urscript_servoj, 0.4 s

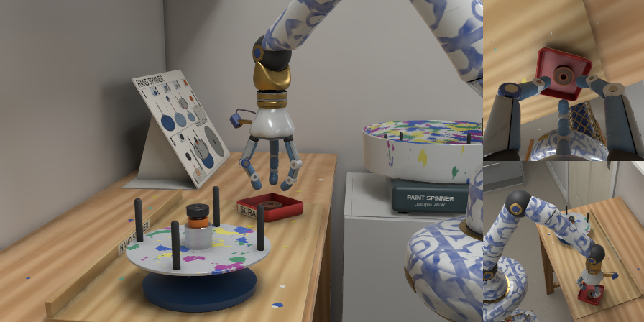R joints 0 29 -39 106 23 53 105, 442 -224 74, 1 0 -100, -91 -42 -1, 45, tips 0 -31 146, 27 15 146, -26 15 146. Torso joints 515. Camera 436 918 351, 6 -98 -20, -100 -5 -2
servoj([0.0032, 0.5099, -0.6776, 1.8516, 0.4037, 0.9172, 1.8364])
rq_move(175)
set_thumb([0.000, -0.031, 0.146])
set_index([0.027, 0.015, 0.146])
set_middle([-0.026, 0.015, 0.146])
set_torso([0.515])

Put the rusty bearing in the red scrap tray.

servoj([-0.1299, 0.2783, -0.7791, 1.8642, 0.2251, 1.0901, 1.9695])
rq_move(159)
set_thumb([0.000, -0.035, 0.146])
set_index([0.031, 0.018, 0.146])
set_middle([-0.030, 0.017, 0.146])
